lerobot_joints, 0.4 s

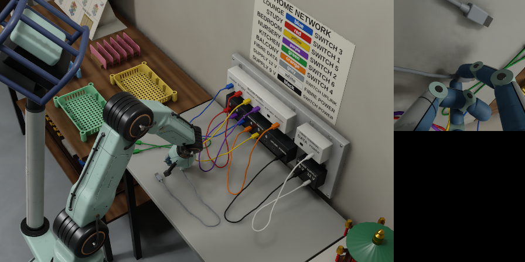R joints -10 13 119 43 35 -108, 405 185 38, 6 45 -89, 12 88 45, 20, tips 0 28 102, 12 0 143, -13 1 144. Torso joints 114. Base. Camera -269 -919 1465, 40 59 -70, 83 -56 1
{"j1.pos": -10.4, "j2.pos": 13.5, "j3.pos": 118.6, "j4.pos": 43.3, "j5.pos": 35.0, "j6.pos": -108.0, "grip.pos": 14, "thumb_x.pos": 0.0, "thumb_y.pos": 28.5, "thumb_z.pos": 102.0, "index_x.pos": 12.0, "index_y.pos": 0.2, "index_z.pos": 142.9, "middle_x.pos": -12.7, "middle_y.pos": 1.5, "middle_z.pos": 143.9, "t1.pos": 114.0, "forward.pos": 0.0, "left.pos": 0.0, "turn_left.pos": 0.0}

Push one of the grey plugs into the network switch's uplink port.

{"j1.pos": -6.1, "j2.pos": 1.2, "j3.pos": 120.9, "j4.pos": 34.3, "j5.pos": 38.1, "j6.pos": -87.2, "grip.pos": 13, "thumb_x.pos": 0.0, "thumb_y.pos": 28.5, "thumb_z.pos": 101.9, "index_x.pos": -11.2, "index_y.pos": -1.0, "index_z.pos": 129.2, "middle_x.pos": 11.2, "middle_y.pos": -3.2, "middle_z.pos": 129.4, "t1.pos": 114.0, "forward.pos": -0.1, "left.pos": 0.0, "turn_left.pos": 0.0}
